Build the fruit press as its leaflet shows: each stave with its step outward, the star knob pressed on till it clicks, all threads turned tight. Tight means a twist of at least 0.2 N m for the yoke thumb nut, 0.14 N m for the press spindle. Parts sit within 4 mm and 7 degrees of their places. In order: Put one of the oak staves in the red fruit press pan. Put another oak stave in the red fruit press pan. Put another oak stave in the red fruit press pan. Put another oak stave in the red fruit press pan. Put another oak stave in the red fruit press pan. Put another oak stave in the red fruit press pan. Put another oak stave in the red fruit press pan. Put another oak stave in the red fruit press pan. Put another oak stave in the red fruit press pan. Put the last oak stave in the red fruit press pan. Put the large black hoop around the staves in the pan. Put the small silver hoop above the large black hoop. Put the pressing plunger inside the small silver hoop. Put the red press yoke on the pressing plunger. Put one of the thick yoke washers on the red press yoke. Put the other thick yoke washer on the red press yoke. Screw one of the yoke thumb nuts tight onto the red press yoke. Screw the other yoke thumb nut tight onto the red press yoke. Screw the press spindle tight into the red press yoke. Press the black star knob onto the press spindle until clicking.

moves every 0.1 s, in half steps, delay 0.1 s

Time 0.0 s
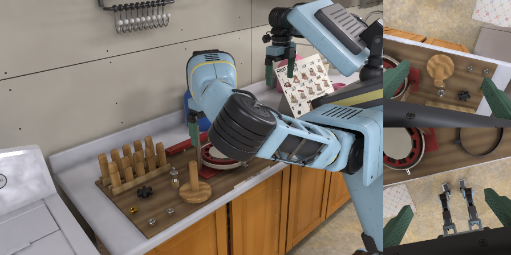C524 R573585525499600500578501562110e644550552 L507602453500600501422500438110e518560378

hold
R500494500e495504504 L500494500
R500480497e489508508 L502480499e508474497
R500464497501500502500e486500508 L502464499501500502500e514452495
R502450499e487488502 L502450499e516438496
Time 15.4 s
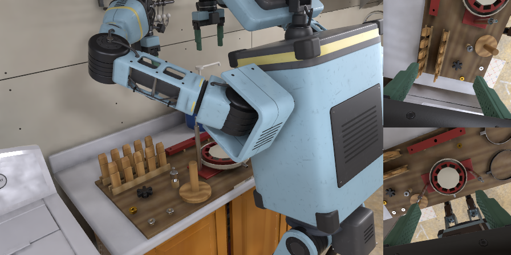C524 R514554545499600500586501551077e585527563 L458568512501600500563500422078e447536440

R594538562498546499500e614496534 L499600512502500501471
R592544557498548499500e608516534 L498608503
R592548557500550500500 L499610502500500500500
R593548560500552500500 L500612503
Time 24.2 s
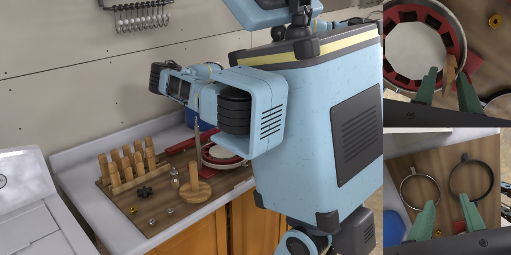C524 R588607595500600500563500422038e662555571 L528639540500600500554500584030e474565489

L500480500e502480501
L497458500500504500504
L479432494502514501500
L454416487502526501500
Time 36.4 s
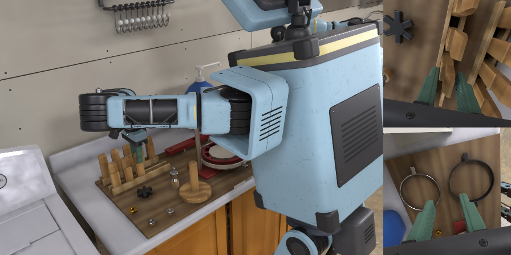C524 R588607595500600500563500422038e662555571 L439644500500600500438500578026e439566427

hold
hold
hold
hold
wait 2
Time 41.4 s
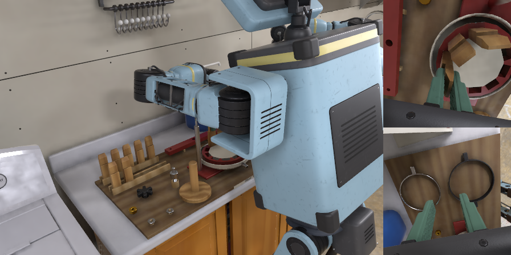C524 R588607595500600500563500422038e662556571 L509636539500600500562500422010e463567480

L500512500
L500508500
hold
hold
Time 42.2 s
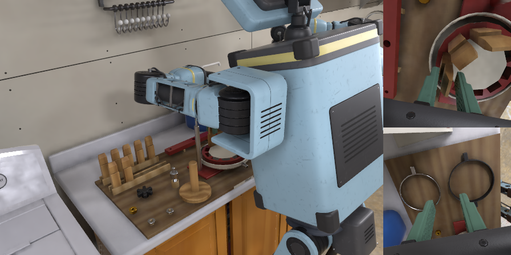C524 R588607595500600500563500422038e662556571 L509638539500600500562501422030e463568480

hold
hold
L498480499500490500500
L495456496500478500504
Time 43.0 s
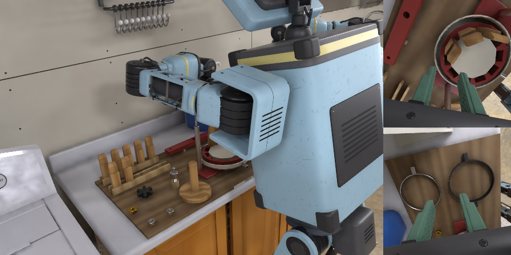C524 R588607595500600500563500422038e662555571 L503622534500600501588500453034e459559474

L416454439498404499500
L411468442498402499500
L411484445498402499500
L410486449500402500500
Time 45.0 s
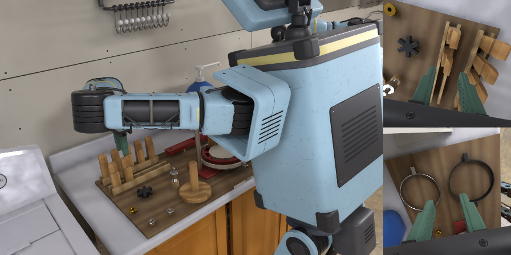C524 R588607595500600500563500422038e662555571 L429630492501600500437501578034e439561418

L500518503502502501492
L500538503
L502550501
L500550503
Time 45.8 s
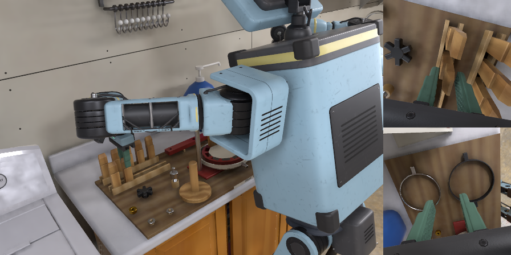C524 R588607595500600500563500422038e662555571 L429644493500600500438500578026e438567420

hold
L500500500499500502474
hold
L500500500500500500500
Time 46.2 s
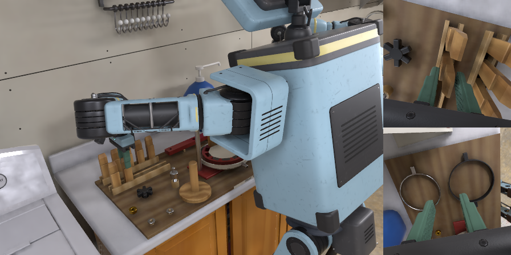C524 R588607595500600500563500422038e662555571 L429644493499600500438500578011e438567420

hold
hold
hold
L500484500e501486498
L500464500500502500500
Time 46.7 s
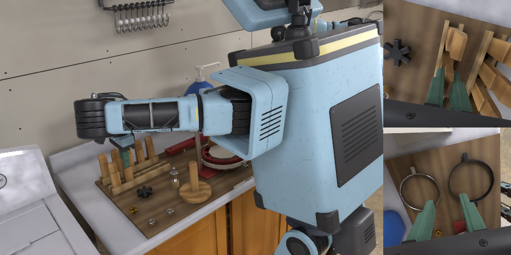C524 R588607595500600500563500422038e662555571 L429644493500600500438500578010e438567420

L508440503500512500500
L519428508500526500500
L544424522500546500500
L570432535498564499500
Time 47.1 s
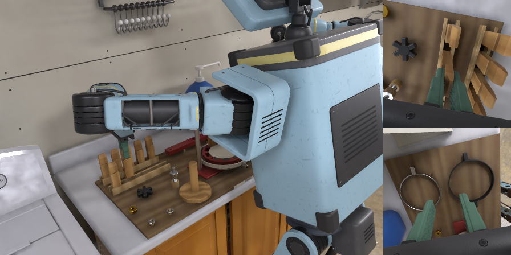C524 R588607594500600500563500422038e662555571 L432631494499600501449499586010e439560419

L588448544497578500500
L594460549500584500500e505476552
L595472547500588500500e508478557
L594476546500590500500e510482561
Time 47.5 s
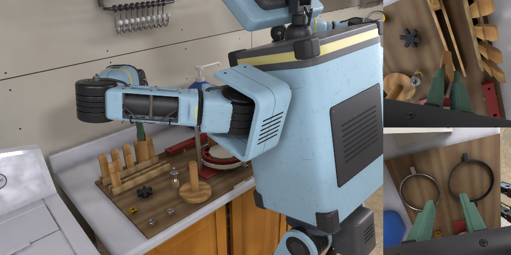C524 R588607595500600500563500422038e662555571 L448621502500600500497500600010e439557426

L592480547500592500500e513486564
L592488545498592499500e515492568
L594486546500590500500e520492569
L594492546500590500500e523496574
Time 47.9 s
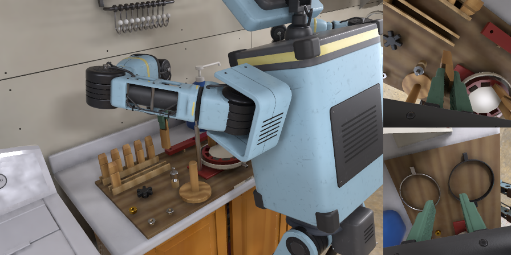C524 R588606595500600500563500422038e662555571 L468616512500600500562500579010e442553440

L597494548500590500500e529496579
L600502548500588500500e537502583
L597516548500584500500e541510581
L592534545501576498500e543520577
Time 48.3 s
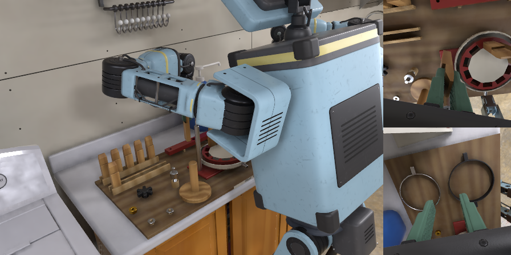C524 R588606595500600500563500422038e662555571 L491616524499600500599501515010e451553462

L568554533501560498500
L542560521500544500500
L517550508500522500500
L504532501
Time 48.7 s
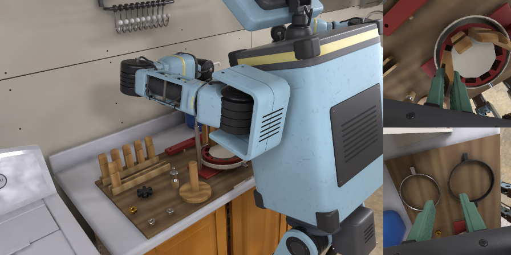C524 R588607595500600500563500422038e662555571 L503626530500600499597500477010e456559471

L500516500
hold
hold
hold
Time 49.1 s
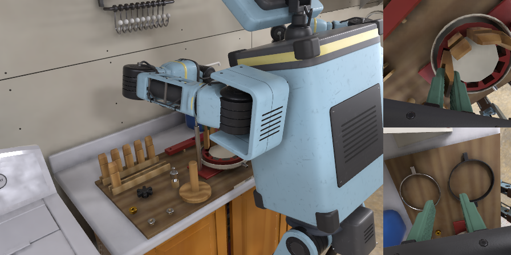C524 R588607595500600500563500422038e662555571 L504630530500600500597500475010e457561472

L498502499500502500500
L497506500503502500500
L499510502
L500512500
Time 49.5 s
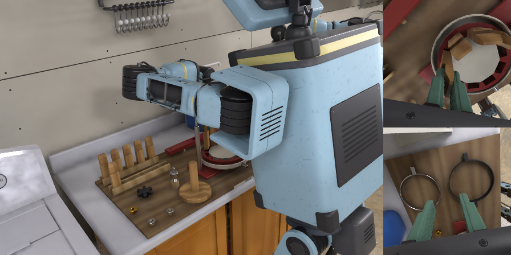C524 R588607595500600500563500422038e662555571 L504631530500600501596500474010e456562472

L500512500
L500512500
L500510500
L500510500
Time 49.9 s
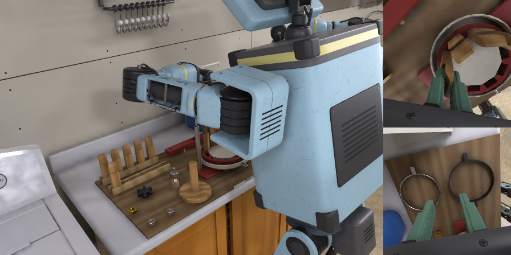C524 R588607595500600500563500422038e662555571 L504634530500600501596500474010e456563472

L500512500
L500512500
L500512500
L500512500
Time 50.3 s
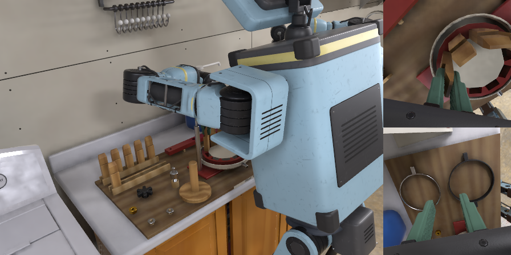C524 R588607595500600500563500422038e662555571 L504636530500600501597500474010e456565472

L500510500
L500508500
hold
hold
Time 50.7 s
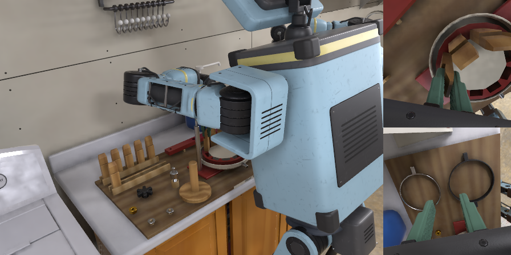C524 R588607595500600500563500422038e662555571 L504638530500600501597500474010e456566472

L500500500500500500520
hold
hold
hold
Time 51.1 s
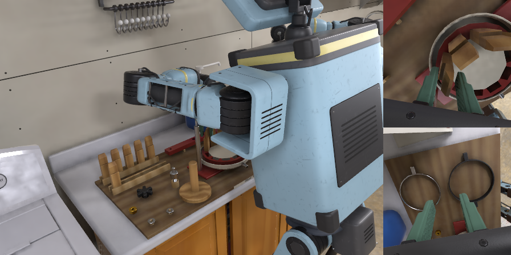C524 R588607595500600500563500422038e662555571 L504638530500600501597500474030e456566472

hold
hold
L500482500
L497460500500500500504
L483430492500504500500
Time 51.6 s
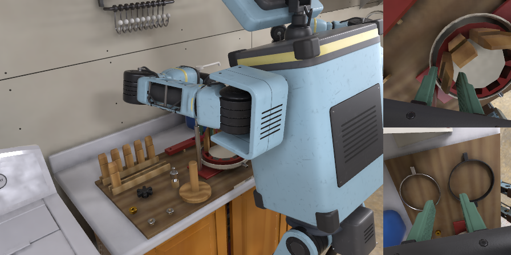C524 R588607595500600500563500422038e662555571 L504634530500600501596500474034e456564472

L466416478500508500500
L439426464500512500500
L419450451497516500500e458472424
L407470444497518500500e455484411
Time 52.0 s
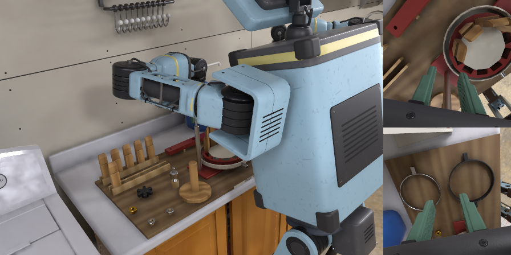C524 R588607595500600500563500422038e662555571 L492619523500600501594500465034e449556460

L402484443499520502500e459496409
L401492442499520502500e465504409
L401494442499522502500e472506409
L401496445500522500500e480508413
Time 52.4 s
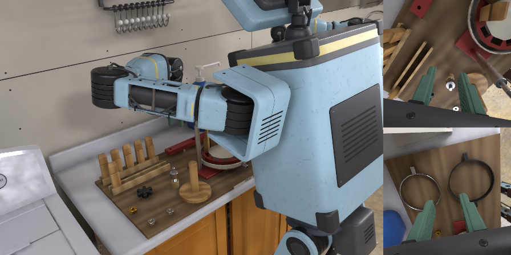C524 R588607595500600500563500422038e662555571 L473617512500600500588500453034e443556445

L398500445499522502500e484510416
L398502445499524502500e489510423
L398502448499524502500
L397500449499522502500
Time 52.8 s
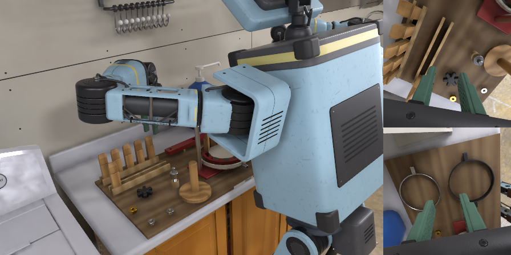C524 R588607595500600500563500422038e662555571 L452617500500600500579500439034e439558426

L397504449499520502500
L398512452499520502500
L401522455499518502500
L417542463499516502500
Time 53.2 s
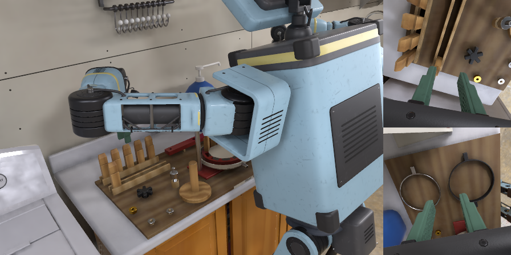C524 R588607595500600500563500422038e662555571 L427619488500600500568500426034e439562412

L440556473500512500500e500514487
L468550485500508500500
L491532495
L500516500
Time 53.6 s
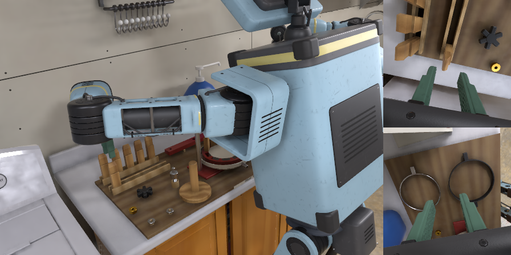C524 R588607595500600500563500422038e662556571 L419629484500600500563500422034e439565411

hold
hold
hold
L502520504500500500492
L502540507
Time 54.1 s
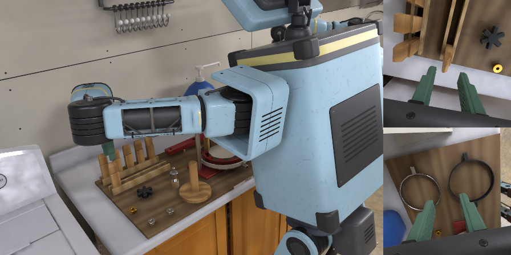C524 R588607595500600500563500422038e662556571 L419630484500600500563500422034e439565411

L502550504
L499550502
L500546500
L501538498
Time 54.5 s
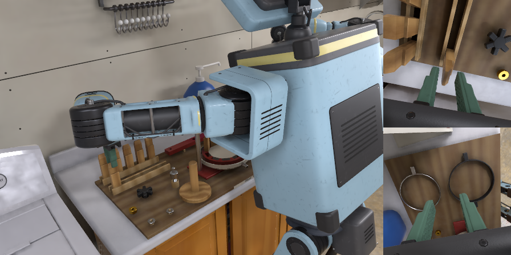C524 R588607595500600500563500422038e662556571 L419639485500600500563500422026e439568413

L500520500
L500506500
hold
L500500500500500500474
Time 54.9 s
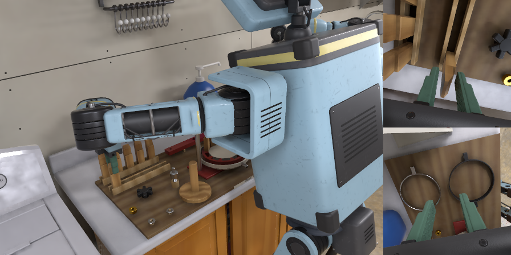C524 R588607595500600500563500422038e662555571 L419644485500600500563500422026e439570414

hold
hold
hold
hold
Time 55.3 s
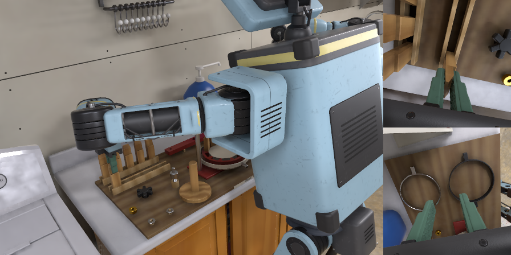C524 R588607595500600500563500422038e662556571 L419644485500600500563500422010e439570414

hold
L500484500
L502464501
L509440505500508500500
L523426510499520502500
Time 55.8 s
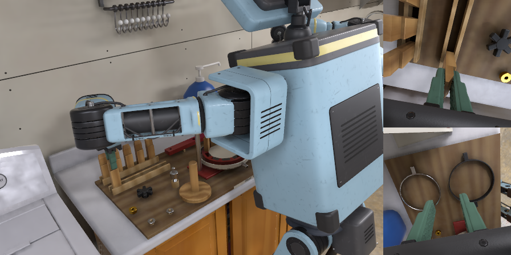C524 R588607595500600500563500422038e662556571 L420637486500600500561500421010e439568413

L550426527500534500500e501468508
L577438541498546499500
L593454550498556499500
L600468554500562500500
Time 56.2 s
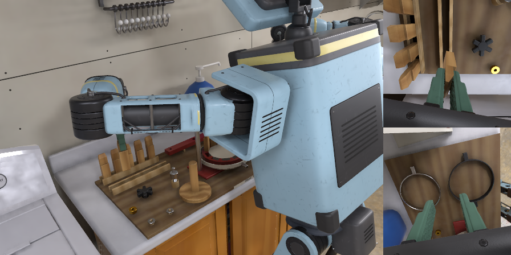C524 R588607594500600500563500422038e662555571 L432625492500600500538500407010e439563415

L600472554500566500500
L602476552500568500500e504482562
L604480552500572500500e506484566
L606484550500572500500e510486571
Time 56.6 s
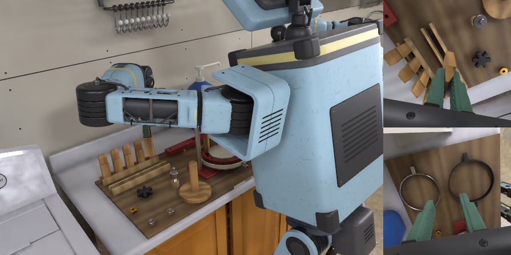C524 R588606594500600500563500422038e662555571 L454619503499600500488500401010e439560426

L608488547498572499500e515488575
L608488544500570497500e520488577
L610494538501568498500
L612504532500566500500
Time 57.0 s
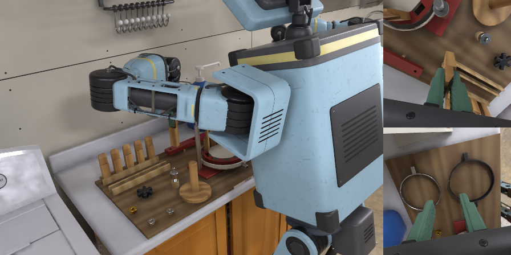C524 R588607595500600500563500422038e662555571 L480616514500600500434500425010e444557447

L613514528500560500500
L608526521500554500500
L583544514501544498500
L552558508501532498500e519526540
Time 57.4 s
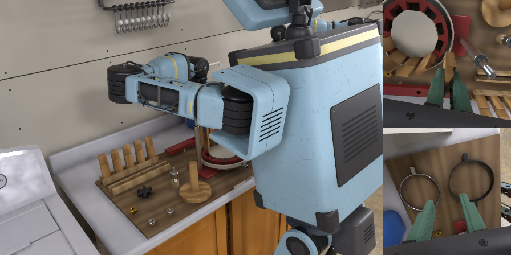C524 R588607595500600500563500422038e662555571 L500620519499600500411500454010e449559460

L523552503501516498500
L507534501
L499514502500500500500
L498506499
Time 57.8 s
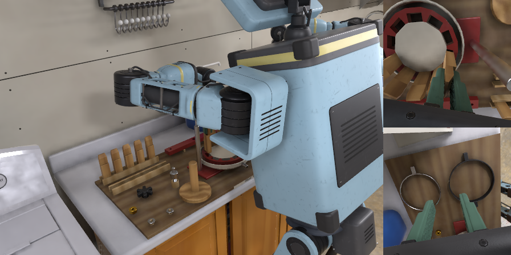C524 R588606595500600500563500422038e662556571 L505630520500600500407500464010e451563466

L500502500
hold
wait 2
L498502499
L497506500
